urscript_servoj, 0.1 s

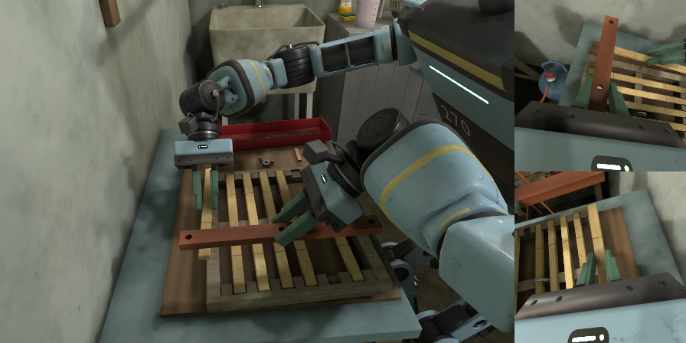R joints 105 21 -73 71 -78 62 -48, 623 5 99, 2 70 -72, 100 -4 0, 18. L joints 122 41 -97 136 -141 89 96, 500 139 144, 71 -1 -71, -2 -100 0, 30. Torso joints 316. Base. Camera 583 540 539, -9 -82 -57, -99 12 -1
servoj([1.8293, 0.3665, -1.2725, 1.2380, -1.3587, 1.0750, -0.8418]) # right
rq_move(213) # right
servoj([2.1266, 0.7173, -1.6916, 2.3666, -2.4596, 1.5620, 1.6764]) # left
rq_move(186) # left
set_torso([0.316])
set_base([0.000, 0.000, 0.0000])

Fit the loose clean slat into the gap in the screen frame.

servoj([1.8176, 0.4600, -1.3269, 1.5025, -1.4113, 0.9945, -0.6727]) # right
rq_move(255) # right
servoj([2.1287, 0.7171, -1.6902, 2.3682, -2.4577, 1.5645, 1.6767]) # left
rq_move(255) # left
